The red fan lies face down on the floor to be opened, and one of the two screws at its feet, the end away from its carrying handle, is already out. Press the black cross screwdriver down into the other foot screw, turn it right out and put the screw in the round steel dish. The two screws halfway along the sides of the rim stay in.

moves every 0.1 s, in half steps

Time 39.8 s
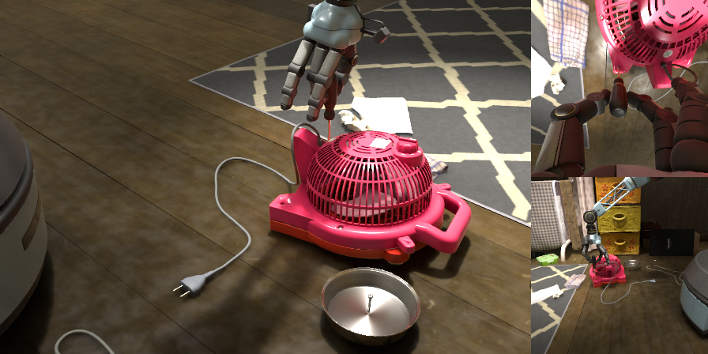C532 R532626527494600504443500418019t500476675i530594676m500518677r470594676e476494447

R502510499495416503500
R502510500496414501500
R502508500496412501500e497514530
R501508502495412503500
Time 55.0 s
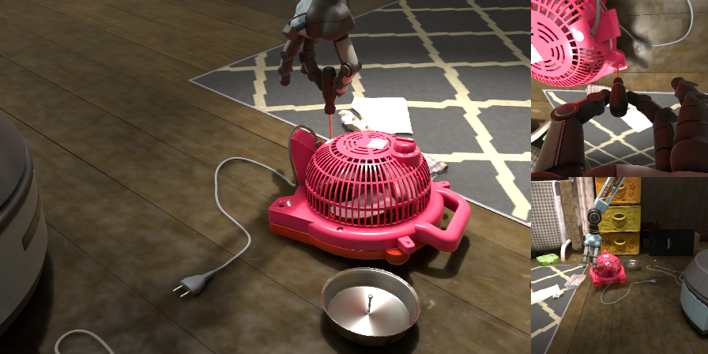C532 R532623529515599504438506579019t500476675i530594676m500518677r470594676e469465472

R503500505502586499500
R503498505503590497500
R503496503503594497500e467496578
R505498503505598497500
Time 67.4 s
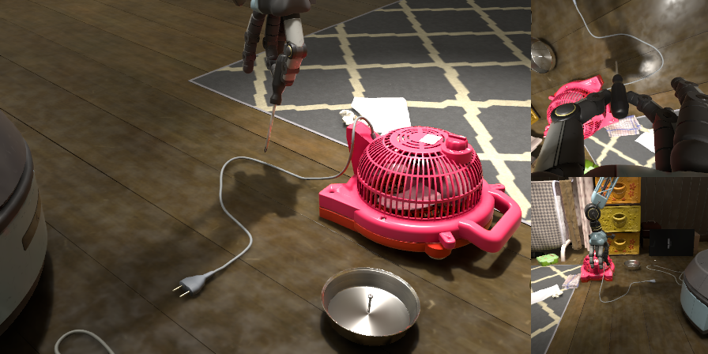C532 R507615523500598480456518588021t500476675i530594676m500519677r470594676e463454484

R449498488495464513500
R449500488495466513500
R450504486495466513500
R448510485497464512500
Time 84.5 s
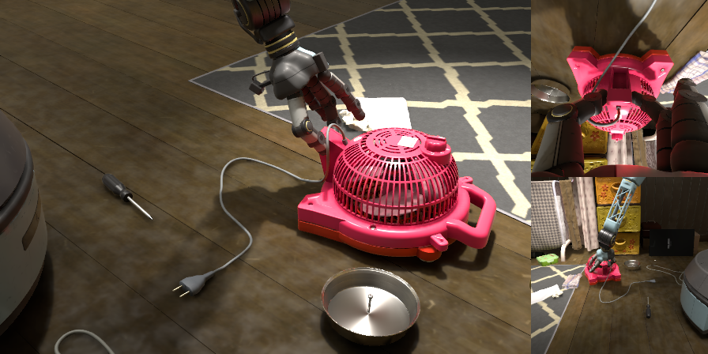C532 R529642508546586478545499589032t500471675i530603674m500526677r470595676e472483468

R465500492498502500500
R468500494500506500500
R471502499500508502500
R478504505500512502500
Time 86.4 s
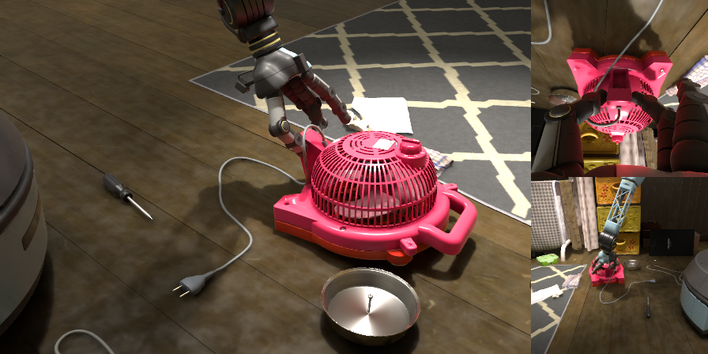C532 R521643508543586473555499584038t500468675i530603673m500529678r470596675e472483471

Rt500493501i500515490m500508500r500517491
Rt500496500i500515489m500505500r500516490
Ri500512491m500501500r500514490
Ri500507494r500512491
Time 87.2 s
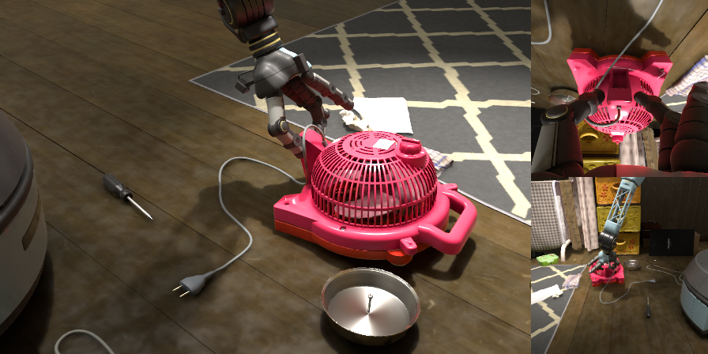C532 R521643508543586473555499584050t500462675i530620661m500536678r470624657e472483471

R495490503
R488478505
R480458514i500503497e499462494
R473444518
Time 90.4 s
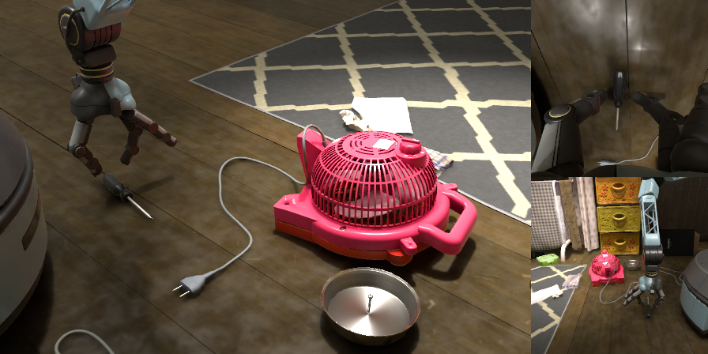C532 R424660517500600500577500564042t500466676i530625657m500531678r470625657e473503458

R504528501
R504536501
R504538501e493532502
R504536501500500500500e494532499
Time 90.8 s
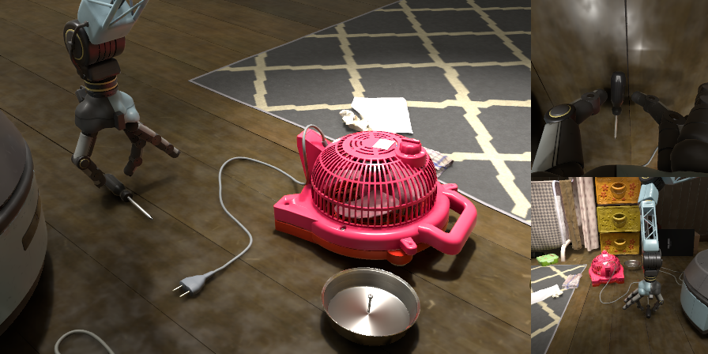C532 R425667517500600500577500564042t500466676i530625657m500531678r470625657e472508459

R500534500
R500528500
R500518500
R502512500
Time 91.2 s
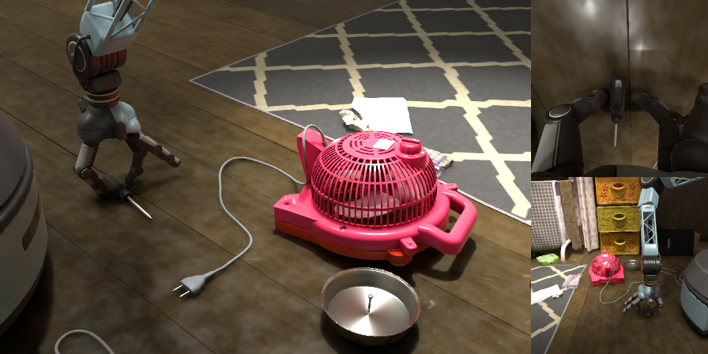C532 R424672517500600500577500564042t500467676i530625657m500532678r470625657e471513460

Rt500501500m500499500
Rt500504500m500496500
hold
hold
Rt500505500m500496500
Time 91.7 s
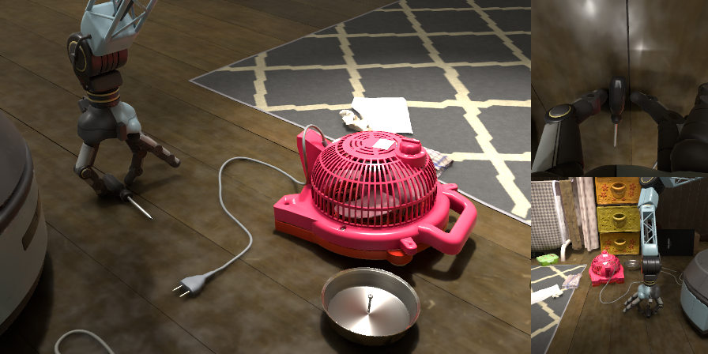C532 R425673517500600499577501564040t500467676i530625657m500529678r470625657e471513460

hold
Rm500496501
Rt500505500m500496501
hold
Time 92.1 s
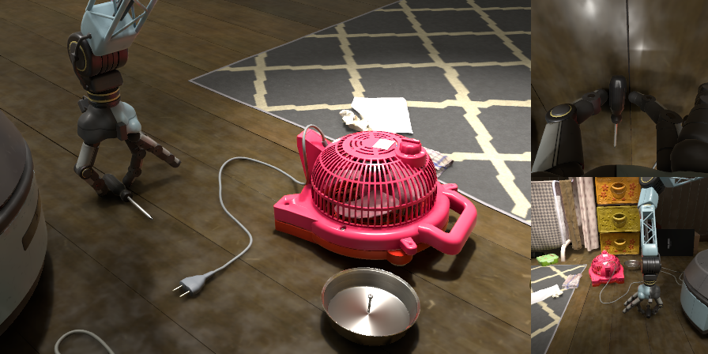C532 R425672517500600499577501564034t500468676i530625657m500525678r470625657e471513460

R500508498t500505500m500495500
Rt500505500m500495500
Rt500506500m500495500
Rm500495500
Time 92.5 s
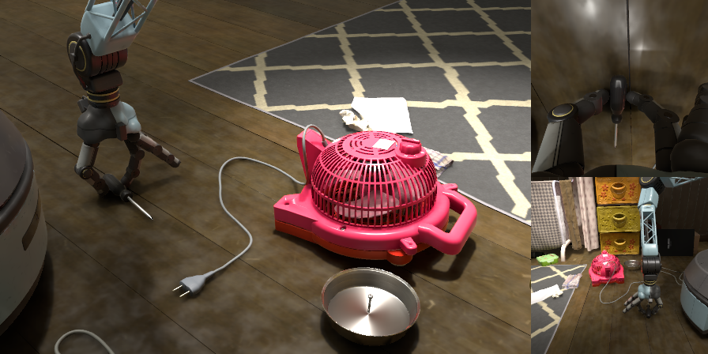C532 R424672517499600499577501564028t500470676i530625657m500521678r470625657e471513460

Rt500506500m500495500
Rt500502499m500499499
Rt500508497i500497503m500490496r500497503
Rt500515495i500493506m500481492r500493506
Rt500519493i500493506m500475489r500493506
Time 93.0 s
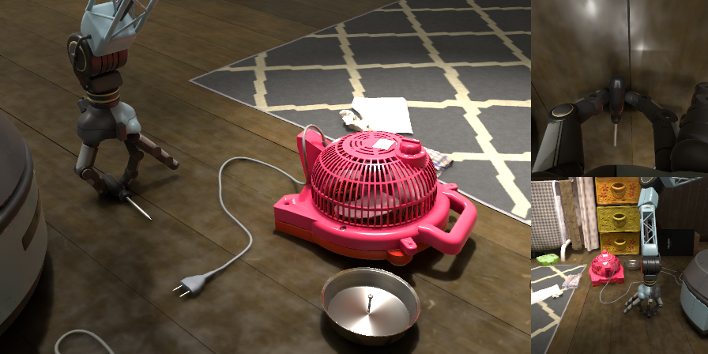C532 R424673517499600499577501564024t500471675i530621661m500518677r470620661e471513460

Rt500518494i500492506r500492506
Ri500492506m500478490r500492506
Ri500492506r500492506
Ri500492505r500492505
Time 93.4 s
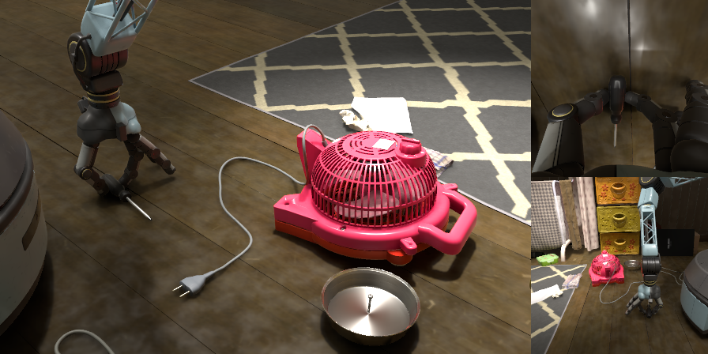C532 R424673516499600499577501564023t500472675i530611668m500518677r470611668e471513460

Ri500492505r500492505
Ri500492505r500492505
Ri500492505r500492505e499520477
Re499530461
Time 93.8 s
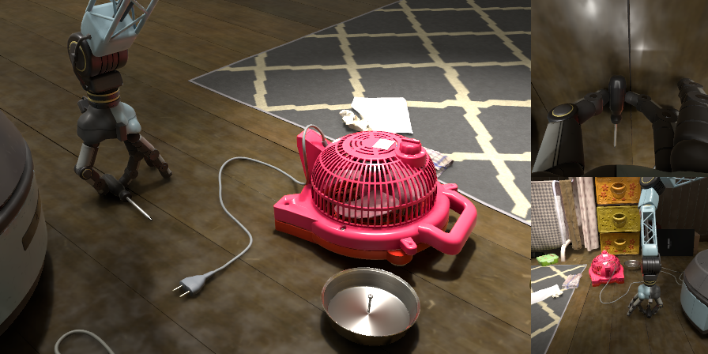C532 R424673517499600499577501564023t500472675i530602674m500518677r470601674e471514459

Re499534454
Re497538454
R502502500e498528458
R502492500504500499500e500512467
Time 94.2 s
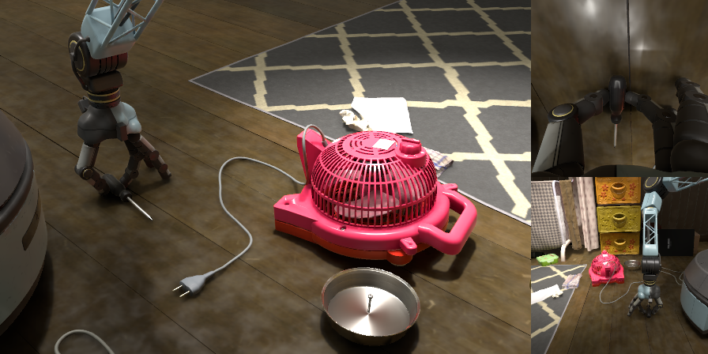C532 R425673517499600499577501564023t500472675i530600675m500518677r470599675e471519451

R502478499508500502500e507490465
R503460497514500510500e511474445
R506454493519500515500
R506456491526500521500
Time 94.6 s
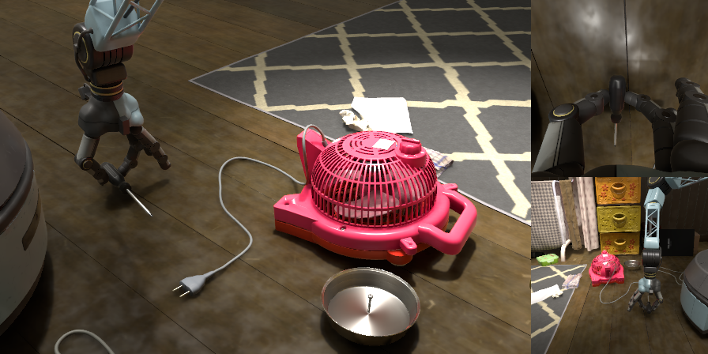C532 R425665516492599510577500564020t500473675i530600675m500516676r470599675e473515441

R506460491529500524500
R506460491529500526500e506456423
R506464491527500525500
R506470493526500521500
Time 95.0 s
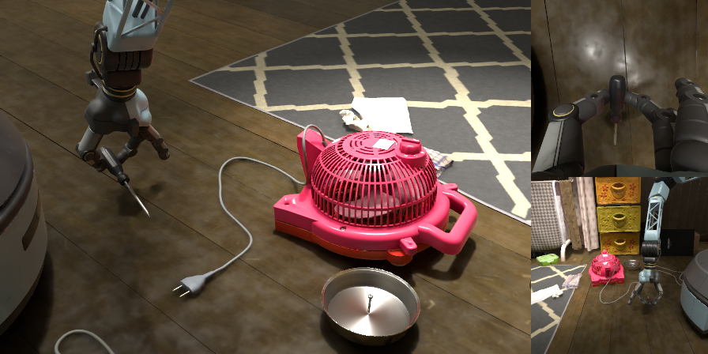C532 R426657515475592529577500564020t500473675i530600675m500516676r470599675e474506426

R501474494522500520500
R503478497519500517500e514414588
R506486499516502510500e511416626
R506490499513502507500
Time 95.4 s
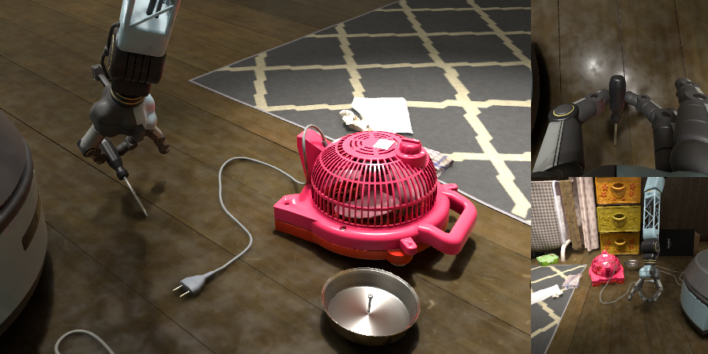C532 R426653514467585541577499563020t500473675i530600675m500516676r470599675e476492438

R504484499510500509500e491436638
R506482499508500508500e488458592
R504486499508500508500
R501488496510500511500
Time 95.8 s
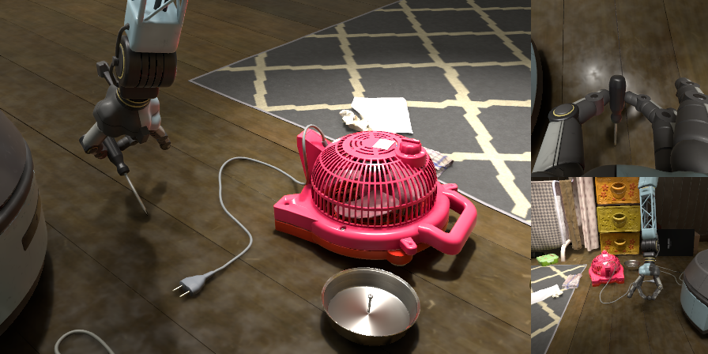C532 R427650514462580547577500563020t500473675i530600675m500516676r470599675e475483457

R503476497517500514500
R506474493526500521500
R506472493529500524500
R504474493529500526500
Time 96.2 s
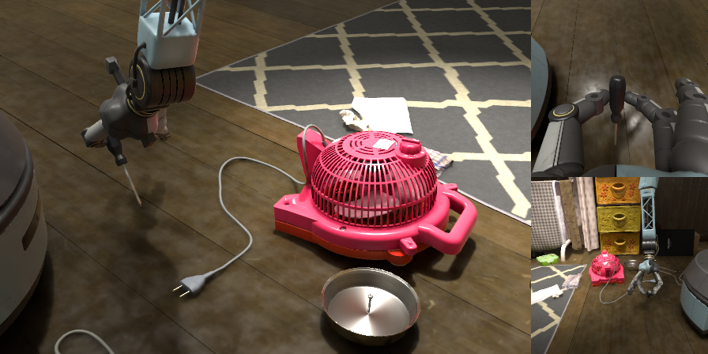C532 R428644513453567557577500563020t500473675i530600675m500516676r470599675e475484456

R506480493531500524500
R506482493531500524500e502558466
R506484493531500526500e500560467
R505486495531500524500t500517494m500480492r500500499e497566468
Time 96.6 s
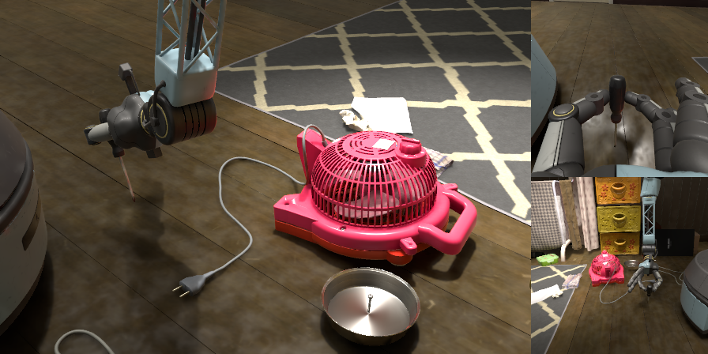C532 R429639512442541570577500564020t500473675i530600675m500516676r470599675e475494449

R503492495531500524500e495576462
R505492495531500524500r500499500e491582461
R505496495531500526500r500496501e486586464
R505500495529502526500
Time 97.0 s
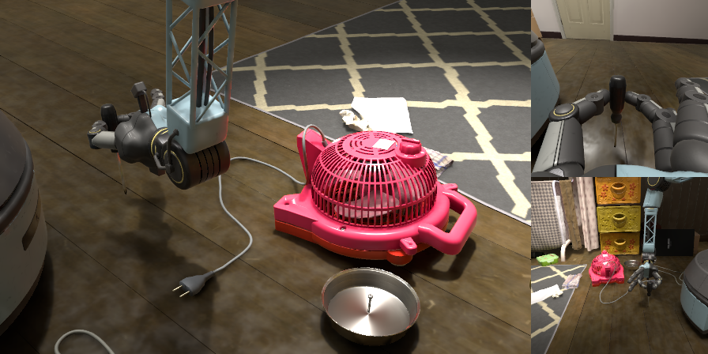C532 R430637511437518575577500564020t500474675i530600675m500517676r470597675e474510442

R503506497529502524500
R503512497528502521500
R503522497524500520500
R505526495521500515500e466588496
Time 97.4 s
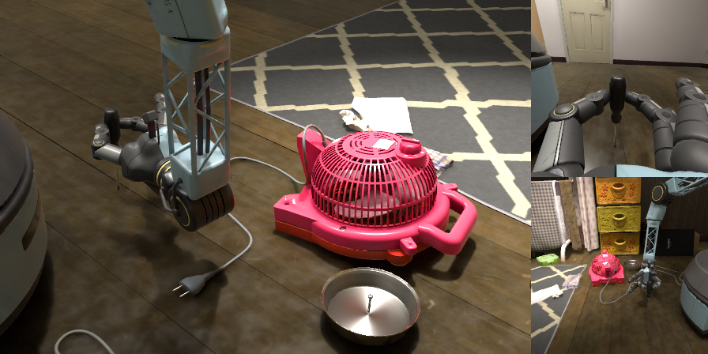C532 R431639510436491576577500564020t500474675i530600675m500517676r470594676e468529437

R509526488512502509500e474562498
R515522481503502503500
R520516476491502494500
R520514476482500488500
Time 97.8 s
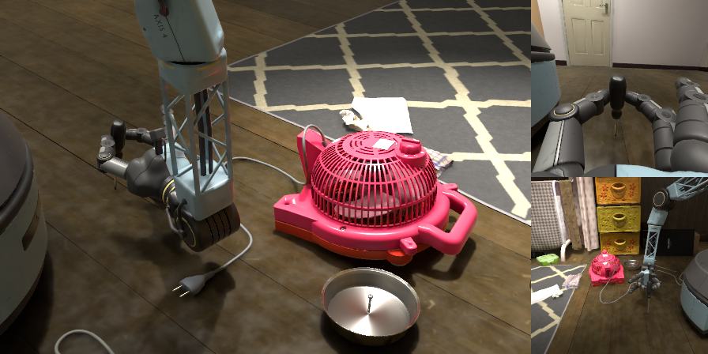C532 R434643506437491577577500564020t500474675i530600675m500517677r470594676e465537436

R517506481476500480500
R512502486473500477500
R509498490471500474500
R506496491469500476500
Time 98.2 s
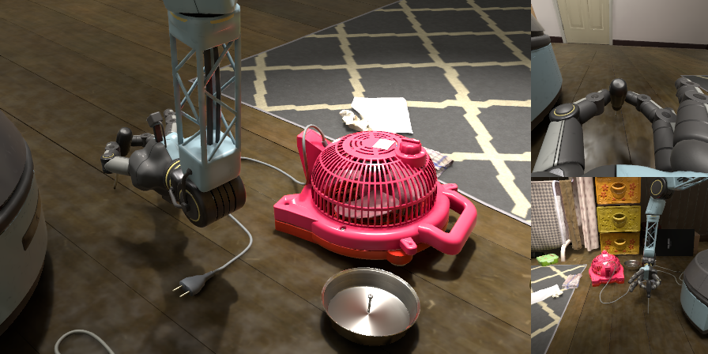C532 R436644503437515576577500563019t500475675i530600675m500517677r470594676e471521437

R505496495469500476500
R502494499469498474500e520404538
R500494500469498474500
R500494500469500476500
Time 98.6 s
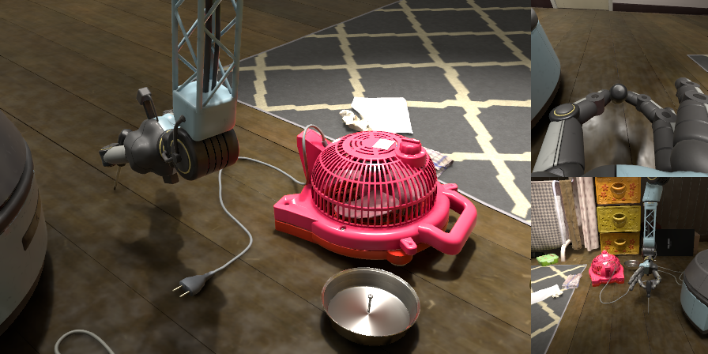C532 R437644502442542570577500563019t500475675i530600675m500517677r470594676e475502443

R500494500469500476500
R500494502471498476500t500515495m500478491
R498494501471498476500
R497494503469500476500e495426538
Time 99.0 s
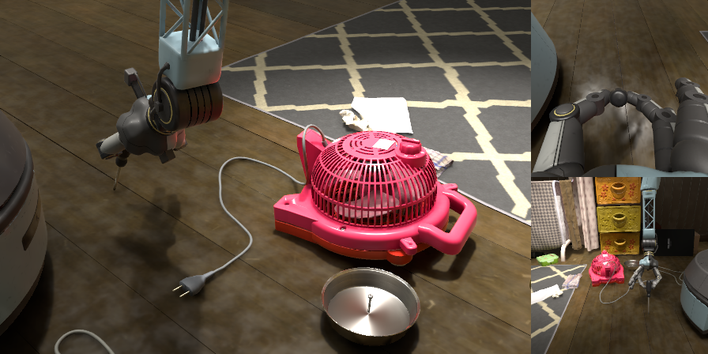C532 R437644502452565559577500563019t500475675i530600675m500518677r470594676e476485449

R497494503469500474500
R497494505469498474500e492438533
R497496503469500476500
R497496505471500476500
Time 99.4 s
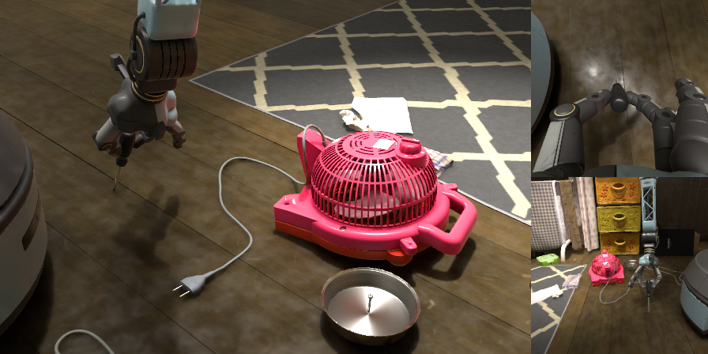C532 R437643503465583543578500563019t500476675i530600675m500518677r470594676e475472454

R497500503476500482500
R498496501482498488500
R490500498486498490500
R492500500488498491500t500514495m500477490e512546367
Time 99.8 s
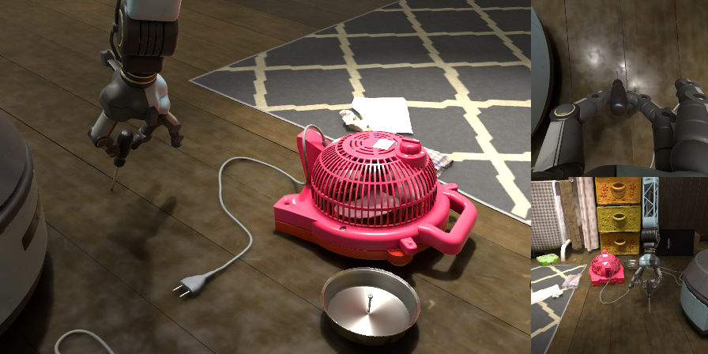C532 R435643503472591532577501564019t500475675i530600675m500518677r470594676e475471446

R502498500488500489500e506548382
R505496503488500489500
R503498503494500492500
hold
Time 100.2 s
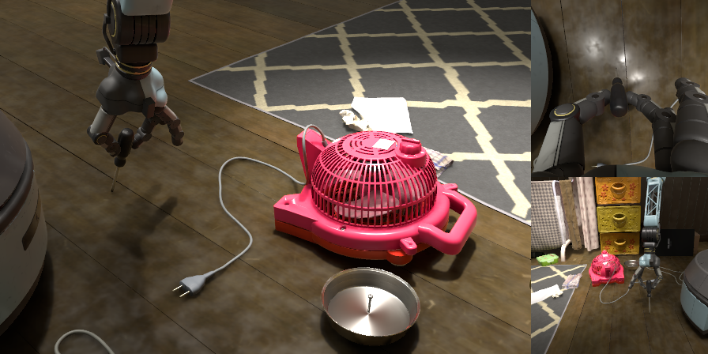C532 R436643503478594526577500564019t500476675i530600675m500518677r470594676e476478430

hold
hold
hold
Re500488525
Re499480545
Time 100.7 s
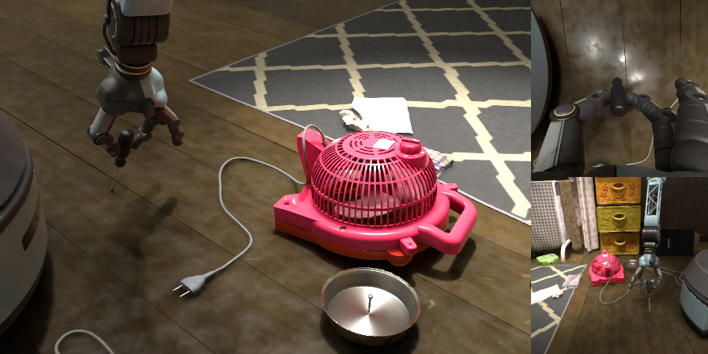C532 R436643503478594527577500564019t500476675i530600675m500518677r470594676e476477431

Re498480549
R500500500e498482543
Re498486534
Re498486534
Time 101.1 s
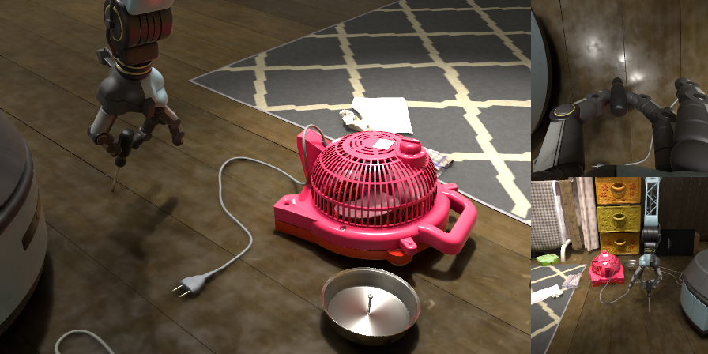C532 R436643503478594527577500564019t500476675i530600675m500518677r470594676e476473440

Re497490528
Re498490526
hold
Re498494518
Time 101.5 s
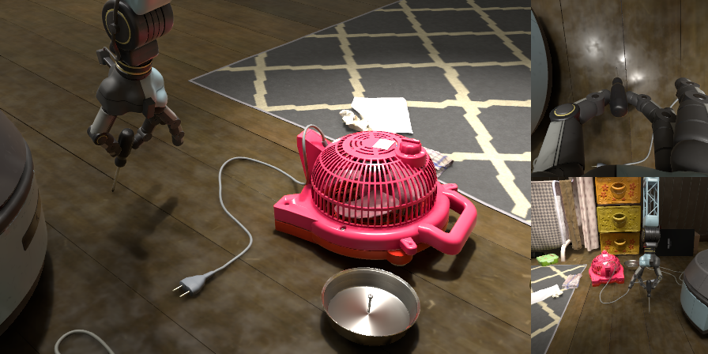C532 R436643503478594526577500564019t500476675i530600675m500518677r470594676e475471445

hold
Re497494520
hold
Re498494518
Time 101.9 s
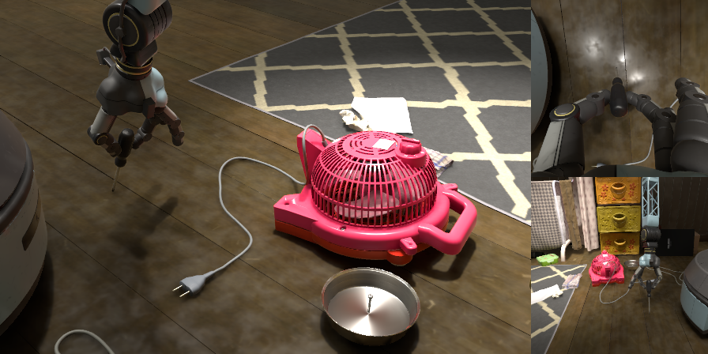C532 R436643503478594526577500564019t500476675i530600675m500518677r470594676e475470448

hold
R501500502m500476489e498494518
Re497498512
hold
